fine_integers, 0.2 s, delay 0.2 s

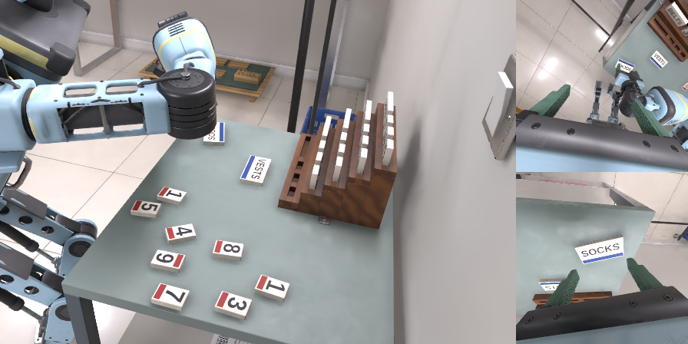R 492 26 72, 38 -6 -92, 15 99 -1, 87. L 474 154 384, 0 0 -100, 0 -100 0, 110. Base. Camera 356 -959 594, 22 79 -58, 97 -21 8
49188,2639,7156,2086,27440,-484,8707,47443,15400,38403,31408,19,1,11000,0,0,0

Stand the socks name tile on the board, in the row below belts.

49242,2615,3933,2072,27409,-491,10867,47441,15409,38405,31408,21,1,11000,-2,-17,-2
